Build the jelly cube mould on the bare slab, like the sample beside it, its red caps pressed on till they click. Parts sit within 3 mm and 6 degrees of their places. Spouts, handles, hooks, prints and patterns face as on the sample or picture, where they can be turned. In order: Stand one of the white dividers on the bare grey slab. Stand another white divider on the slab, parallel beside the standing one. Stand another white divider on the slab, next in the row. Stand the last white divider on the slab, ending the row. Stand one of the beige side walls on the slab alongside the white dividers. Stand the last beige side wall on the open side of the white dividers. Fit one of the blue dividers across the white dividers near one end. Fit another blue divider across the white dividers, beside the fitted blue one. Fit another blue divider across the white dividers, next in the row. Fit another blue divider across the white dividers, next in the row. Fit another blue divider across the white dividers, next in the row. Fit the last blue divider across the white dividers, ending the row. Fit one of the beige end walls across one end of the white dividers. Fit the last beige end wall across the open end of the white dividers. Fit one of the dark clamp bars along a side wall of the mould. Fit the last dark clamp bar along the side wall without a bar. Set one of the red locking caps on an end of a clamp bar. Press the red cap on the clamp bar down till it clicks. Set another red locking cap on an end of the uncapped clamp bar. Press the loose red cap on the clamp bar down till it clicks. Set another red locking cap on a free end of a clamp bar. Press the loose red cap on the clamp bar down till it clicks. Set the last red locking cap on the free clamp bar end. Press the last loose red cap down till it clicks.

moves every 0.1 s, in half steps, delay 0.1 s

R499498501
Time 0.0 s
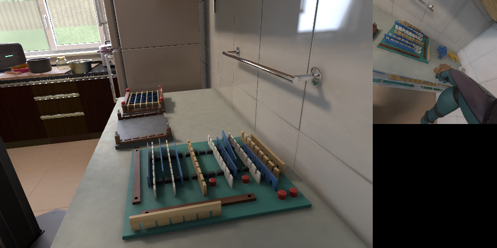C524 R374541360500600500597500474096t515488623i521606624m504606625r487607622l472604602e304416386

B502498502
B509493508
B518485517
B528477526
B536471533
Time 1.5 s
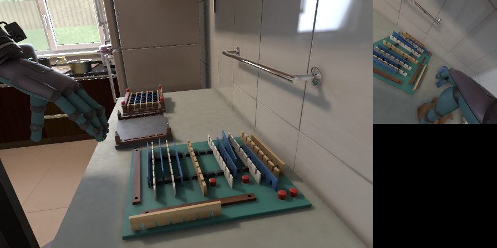C524 R449541342500600500600500509096t515488623i521606624m504606625r487607622l472604602e371416344

B524481523
B515488514
hold
hold
hold
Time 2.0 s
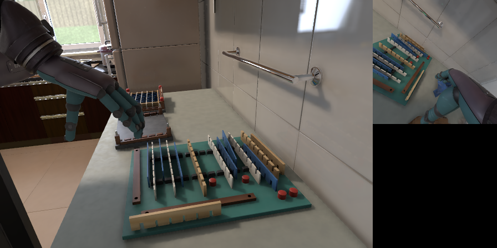C524 R462541342500600500599500515096t515488623i521606624m504606625r487607622l472604602e386415338

hold
hold
hold
hold
hold
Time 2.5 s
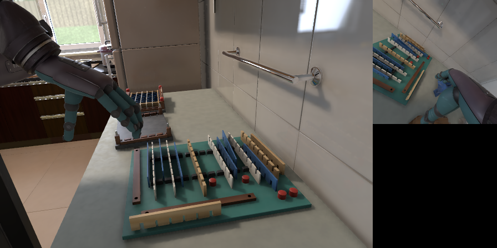C524 R461541342500600500599500515096t515488623i521606624m504606625r487607622l472604602e386416338

R499500501
R499508501e500508500
R499520501e500520500
R499536501e500538500
R499552501e498556493
R499566501e494570483
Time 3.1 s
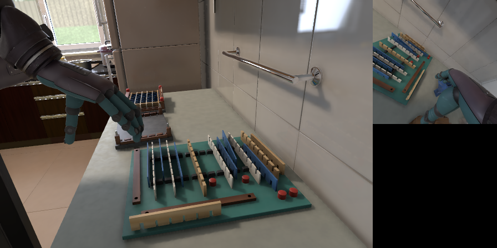C524 R461543342500600500599500515096t515488623i521606624m504606625r487607622l472604602e386418337

R499568501e494572483
R497564500e496568487
R499556501e497558497
R499554501e499556501
R499554501e501556504
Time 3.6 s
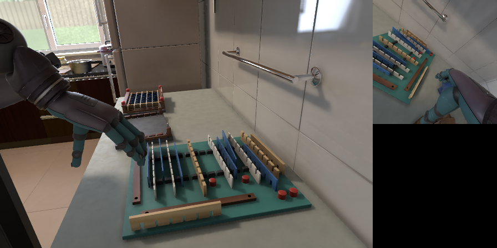C524 R461556342500600500599500515096t515488623i521606624m504606625r487607622l472604602e385431335

R499558501e500560500
R499558501e501558501
R499560501e499560499
R499558501e500558503
R499556501e502556507
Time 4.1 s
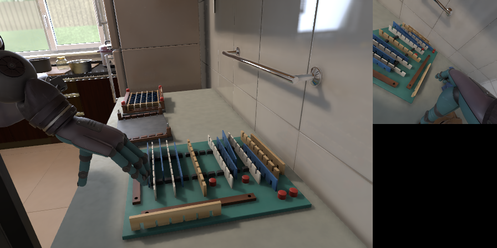C524 R461567342500600500599500515096t515488623i521606624m504606625r487607622l472604602e385442335

R499548501e506546520
R499536501e506534520
hold
hold
hold
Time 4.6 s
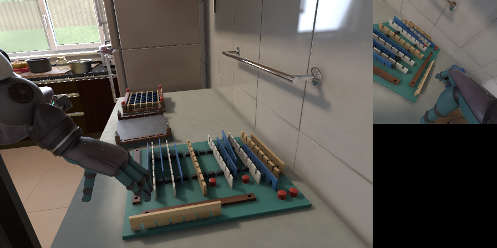C524 R461575342500600500599500514096t515488623i521606624m504606625r487607622l472604602e386450338

hold
hold
Rm500497500
Ri498500500m500480498r500487501l500497502
Ri496500500m501453483r500460494l502476507
Ri495500500m502445459r502439468l506444494
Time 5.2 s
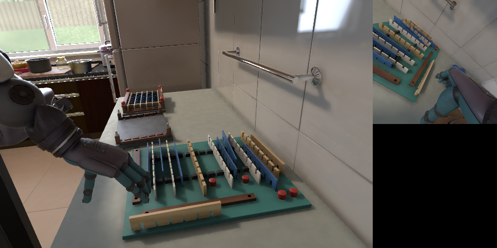C524 R461576342500600500599500514096t515488623i520606624m504593624r487598622l472602604e386451338

Rm502461454r503450451l507440465
Ri498500500m501485468r502476457l504463454
Rr501495479l501492467
Rm500500496l500501486
Rt500502501i500498501r500501494l501501494
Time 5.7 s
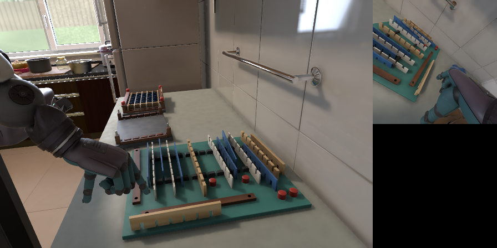C524 R461576342500600500599500514072t515488623i516605624m506543575r490539571l478539564e386451338

R504500507t500512501i500489501r500501495
R512500517
R529502536500502500500t500513501i500487501
R545504557i500487500
R565506580500504497500t500506499i500487500
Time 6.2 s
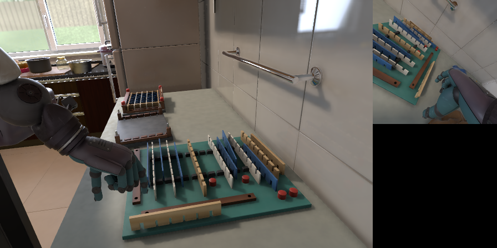C524 R464576345500600500599500514050t515502625i516591626m506544574r490540566l479539559e387451337

R578506598500504497500t500509500i500489500
R588504607500506494500t500510500i500488500e533620415
R594502613500506494500t500509500i500495500e566610441
R597504616500506494500t500508500i500495500e590600465
R597504616500508494500t500509500
